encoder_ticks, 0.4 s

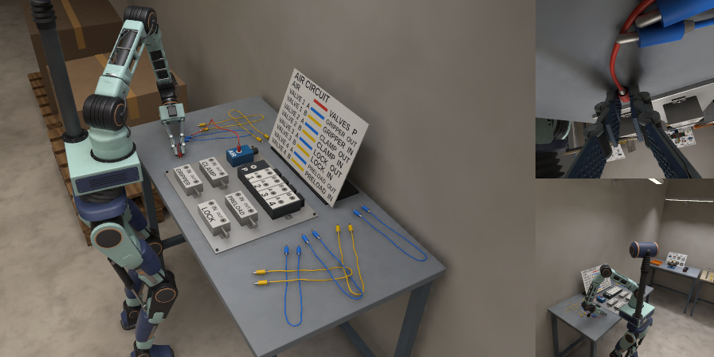R joints -52 52 2 108 -27 68 -9, 279 151 14, -7 -77 -64, 100 -9 0, 13. Torso joints 412. Base. Camera -38 -1526 1161, 30 73 -61, 93 -38 1
1454,2645,2068,3279,1743,2822,1941,13,412,0,0,2048

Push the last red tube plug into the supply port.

1474,2581,2074,3312,1752,2826,1921,0,412,0,0,2048
